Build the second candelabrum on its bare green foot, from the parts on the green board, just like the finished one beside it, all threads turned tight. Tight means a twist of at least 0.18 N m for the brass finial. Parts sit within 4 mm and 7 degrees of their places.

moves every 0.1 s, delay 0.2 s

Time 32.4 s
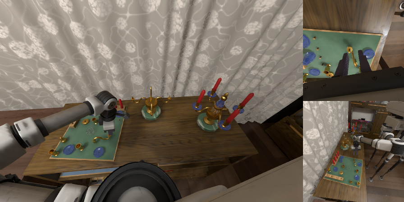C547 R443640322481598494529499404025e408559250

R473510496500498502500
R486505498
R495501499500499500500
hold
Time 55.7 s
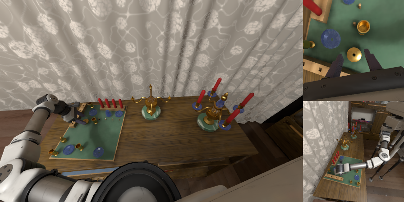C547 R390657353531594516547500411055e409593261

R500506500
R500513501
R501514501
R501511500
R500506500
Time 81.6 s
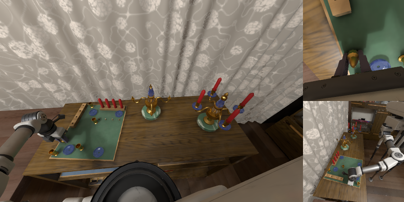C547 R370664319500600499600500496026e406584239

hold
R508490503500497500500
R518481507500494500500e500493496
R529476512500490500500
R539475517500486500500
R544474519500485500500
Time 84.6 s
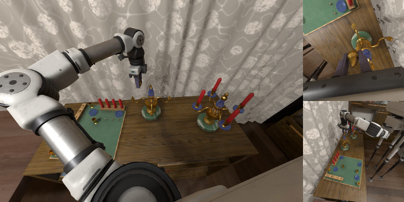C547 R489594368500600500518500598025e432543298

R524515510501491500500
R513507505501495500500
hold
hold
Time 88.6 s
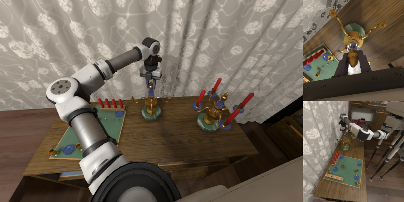C547 R502606374500600500592500461025e438561311

R501500501501518499500
R501499501500517499500
R501499501500520500500
R501500501501533499500
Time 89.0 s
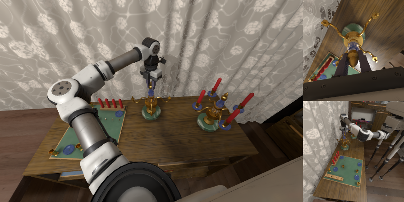C547 R502606374500600500579500438025e438562311

R501500501500546499500
R501500501500552500500e500500500
R502500501500551500500e500495499
R502500501500538500500
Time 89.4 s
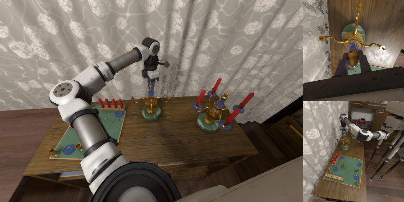C547 R502606374500600500532500405025e438564312

R502500500500525500500
R502500500500519500500
R502500500500518499500
R502500500500518499500
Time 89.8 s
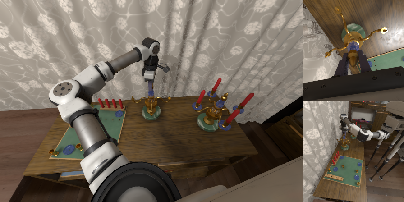C547 R502606375500600500484500401025e438563312

R502500500500520500500
R502500500500532500500
R502500500500546499500
R502500500500552499500e500492498
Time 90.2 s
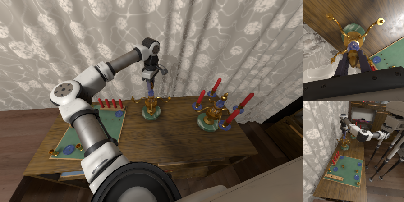C547 R502606375500600500452500413025e438564312

R502500499500553500500
R502500499500554500500
R502500499500554499500
R501500499500554499500
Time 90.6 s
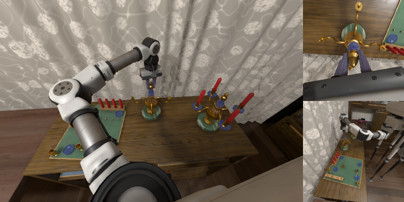C547 R502606375500600500404500471025e438562312

R501500499500551500500
R501500499500536500500
R501500499500519499500
hold
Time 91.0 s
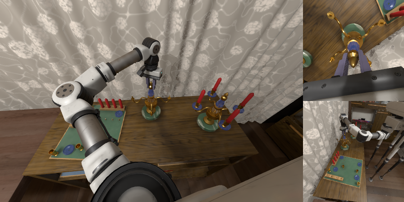C547 R502606375500600500411500545025e438565313

R500500499500502500500
hold
hold
R500500499500495499510
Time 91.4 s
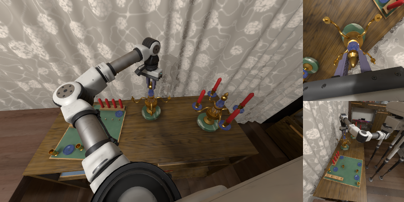C547 R503606375500600500416500555025e438566313

R500500499500488499500
R500500499500471500500
R500500499500455500500
R500500499500448500500
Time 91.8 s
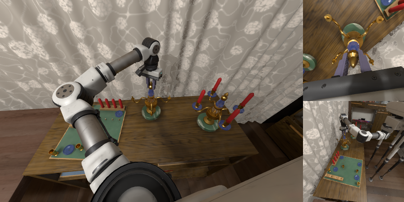C547 R502606375500600501410500543025e438566312

R500500500500448499500
R500500500500448499500
R500500500499447500500
R500500500499447500500
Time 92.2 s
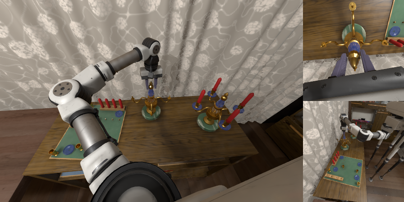C547 R503606375500600501405501469035e438563312

R500500500500448500500
R499500500500448500500
R500500500500448500500
R500500500500448500500
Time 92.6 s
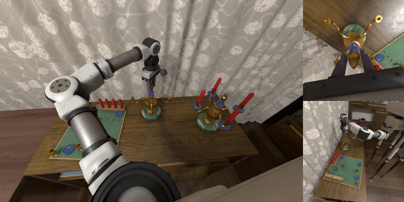C547 R503606374500600500447500415035e438559311

R500500500500448500500
R500499500500448500500
R500500500500448500500
R500500500500447499500
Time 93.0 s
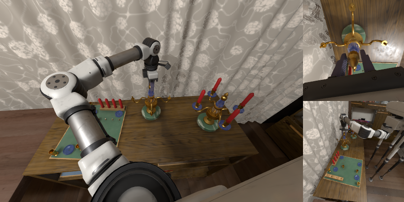C547 R503606375500600500522500402035e438555310

R500500500500447499500
R500500500500448500500
R500500500500448500500
R500500500500448500500e500499500
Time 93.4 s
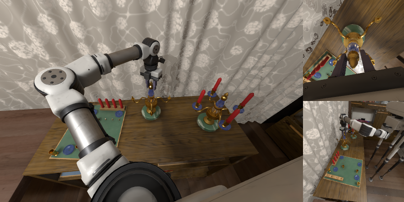C547 R503606375501600501590500456035e439550309

R500500500499448500500e499506502
R500500500499448500500
R500500500500448500500e500500500
R500499500500448500500e499503501
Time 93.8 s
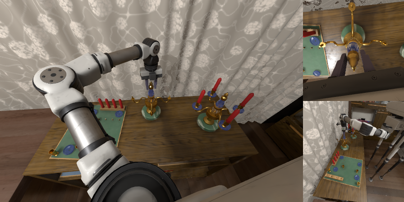C547 R503606374501600500595499532035e439549308

R500500500500448500500
R500500500500448500500e501499500
R500500500500448500500e499505501
R500501500499447500500
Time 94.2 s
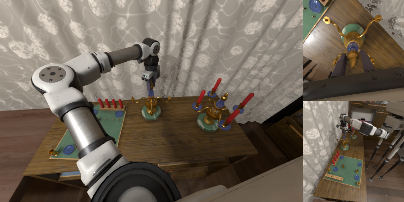C547 R503606374500600501545499589035e440548308

R500500500499450500500
R500499500500465500500
R500500500500482500465
R500500500500497500500
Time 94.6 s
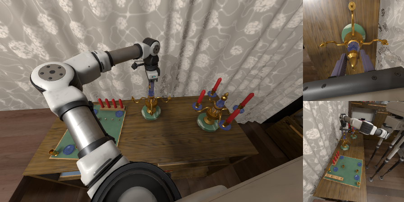C547 R503606374500600500479500598035e440546308

R500500500500510500500
R500500500500528500500
R500500500500544500500
R500500500500551500500
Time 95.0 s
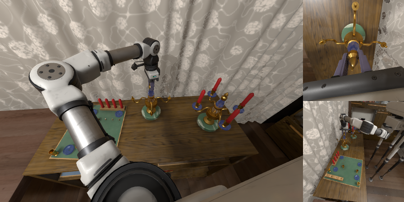C547 R503606375500600500475500597026e440545308

R500500500501553500500e496517504
R500500500501553500500
R500500501501552500500
R500500501501552500500
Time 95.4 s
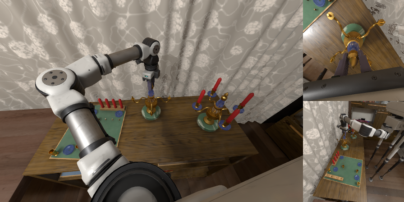C547 R503606374500600500549500587025e439551309

R500500501501553500500
R500500501501553499500
R501500501501553499500
R501500501501553499500
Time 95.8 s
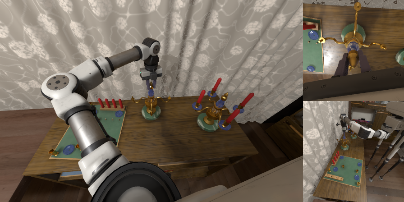C547 R502606374500600500596500526025e438556310

R501500501501553499500
R501500501501552499500
R501500501501552499500
R501500501500553499500
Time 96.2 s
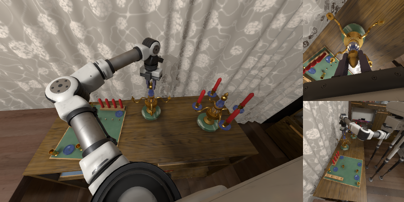C547 R502606374500600500586500450025e438559311

R502500501500553499500
R502500501500553499500
R502500501500553499500
R502500500500553499500e500501500
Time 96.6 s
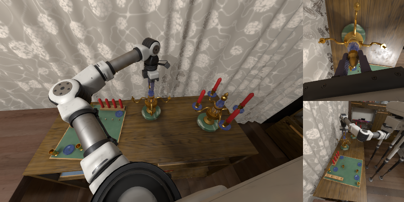C547 R502606374500600500535500406025e438563312

R502500500500553499500e500495499
R502500500500552499500
R502500500500552499500
R502500500500553499500
